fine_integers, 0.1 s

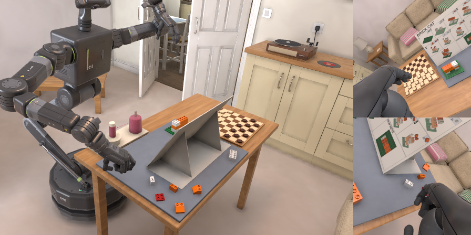R 546 -441 86, 0 1 -100, 87 49 0, 26, tips 16 18 106, 16 75 107, 6 43 74, -10 40 66, -21 40 59. L 379 244 427, 0 0 -100, -99 17 0, 96, tips 15 12 123, 21 -106 124, 4 -106 125, -13 -107 122, -28 -104 102. Base. Camera 1028 -1103 785, -33 81 -49, 91 42 8
54627,-44148,8582,-15769,-27092,-59,2602,1636,1837,10632,1626,7528,10732,623,4350,7427,-977,4021,6577,-2110,3953,5913,37903,24364,42725,-20190,24033,-42,9600,1508,1199,12309,2107,-10566,12423,400,-10621,12529,-1251,-10689,12155,-2812,-10439,10221,0,0,0

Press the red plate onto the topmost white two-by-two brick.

54446,-47357,8322,-14444,-27805,-61,2557,1638,1886,10660,1614,7521,10736,611,4397,7396,-982,4012,6571,-2084,3957,5922,37908,24320,42741,-20188,24029,-38,9600,1508,1199,12309,2107,-10566,12423,400,-10621,12529,-1251,-10689,12155,-2812,-10439,10221,2,-25,0
